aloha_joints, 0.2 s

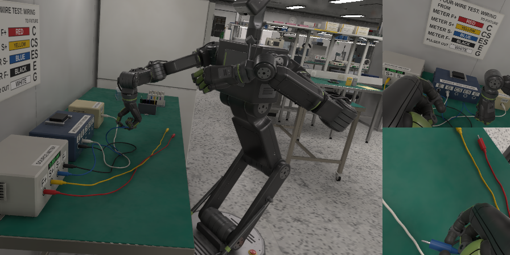R joints 66 18 -70 68 67 -102 -126, 543 -147 60, 46 -17 -87, -87 7 -48, 1, tips 18 35 106, 18 58 107, 6 45 64, -10 43 56, -22 42 51. L joints 25 71 -8 119 -70 54 -144, 420 205 334, -11 -81 -58, -98 19 -8, 14, tips 17 -27 107, 18 -67 108, 6 -44 74, -10 -40 66, -21 -39 60. Torso joints 441. Base. Camera 1054 1034 512, -57 -77 -31, -82 55 13
[0.438, 1.232, -0.133, 2.075, -1.228, 0.944, -2.516, 0.14, 0.017, -0.027, 0.107, 0.018, -0.067, 0.108, 0.006, -0.044, 0.074, -0.010, -0.040, 0.066, -0.021, -0.039, 0.060, 1.150, 0.323, -1.224, 1.182, 1.169, -1.773, -2.199, 0.01, 0.018, 0.035, 0.106, 0.018, 0.058, 0.107, 0.006, 0.045, 0.064, -0.010, 0.043, 0.056, -0.022, 0.042, 0.051, 0.441, 0.000, 0.000, 0.000]

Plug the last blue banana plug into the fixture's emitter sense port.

[0.438, 1.232, -0.133, 2.075, -1.228, 0.944, -2.516, 0.14, 0.017, -0.027, 0.107, 0.018, -0.068, 0.108, 0.006, -0.044, 0.074, -0.010, -0.040, 0.066, -0.021, -0.039, 0.060, 1.169, 0.310, -1.266, 1.203, 1.115, -1.735, -2.312, 0.00, 0.018, 0.039, 0.105, 0.019, 0.054, 0.105, 0.006, 0.045, 0.063, -0.010, 0.043, 0.056, -0.021, 0.041, 0.052, 0.441, 0.000, 0.000, 0.000]
